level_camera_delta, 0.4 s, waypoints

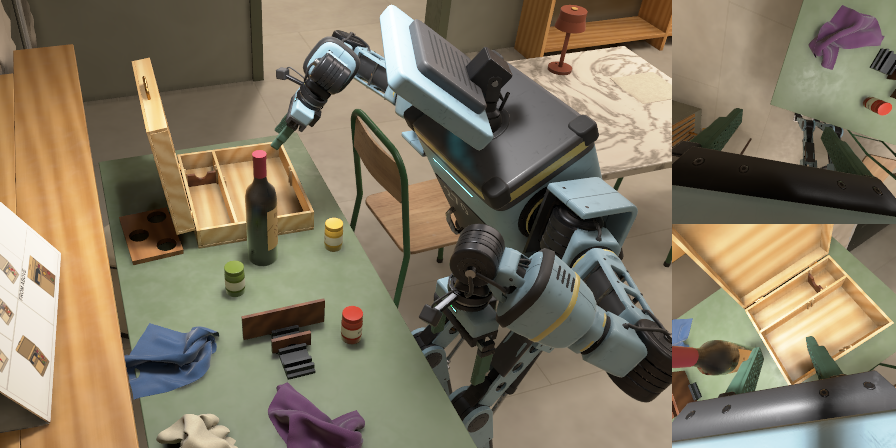R -104 934 1505, -57 82 3, 7 1 100, 60. L 231 907 816, 0 100 0, -43 0 90, 110. Base. Camera 1192, 2 62 78, 100 -3 0

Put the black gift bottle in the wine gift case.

R521468432502510511500 L500501500
